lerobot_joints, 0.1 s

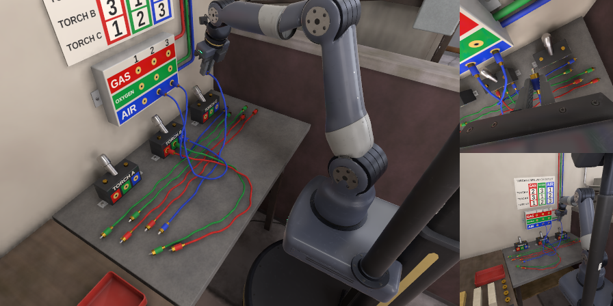R joints 16 33 65 2 61 -6, 625 -151 252, 35 -7 -93, -18 -98 1, 15. Torso joints 462. Base. Camera 88 620 748, 35 -63 -69, -86 -51 3
{"j1.pos": 15.7, "j2.pos": 33.3, "j3.pos": 64.6, "j4.pos": 1.9, "j5.pos": 61.0, "j6.pos": -6.1, "grip.pos": 13, "t1.pos": 461.6, "forward.pos": 0.0, "left.pos": 0.0, "turn_left.pos": 0.0}

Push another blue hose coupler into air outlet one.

{"j1.pos": 9.7, "j2.pos": 33.8, "j3.pos": 63.8, "j4.pos": 1.8, "j5.pos": 61.3, "j6.pos": -4.5, "grip.pos": 0, "t1.pos": 461.6, "forward.pos": 0.2, "left.pos": 0.0, "turn_left.pos": 0.0}
